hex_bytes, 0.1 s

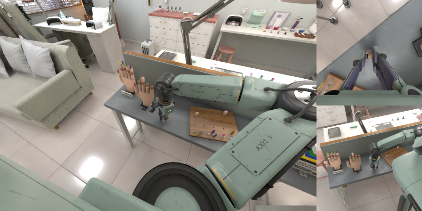R 32 529 363, 0 100 0, -46 0 89, 17. Base. Camera 565, 0 75 66, 100 0 0

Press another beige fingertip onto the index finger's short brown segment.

82788D6E87FF7FF86FEEF800800800
